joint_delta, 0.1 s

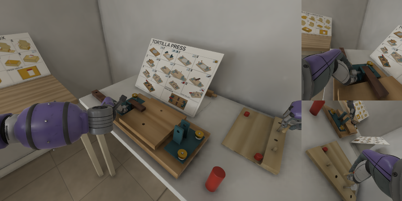R joints 116 64 -92 75 122 -52 -81, 609 -351 101, 37 -8 -92, 30 95 4, 0, tips 15 36 124, 16 55 126, 6 45 63, -10 43 56. L joints 90 60 -83 115 8 -73 146, 602 261 58, 66 -27 -70, -48 -87 -12, 8, tips 16 -30 124, 16 -62 125, 7 -45 62, -10 -43 56. Torso joints 409. Base. Camera 179 22 444, 78 20 -59, 25 -97 0

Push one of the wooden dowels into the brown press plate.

R502501500501500499501500t503514495i502486495m500500500r500500500 L519486486484506501502492t502484495i502516495m500500500r500500500 T499
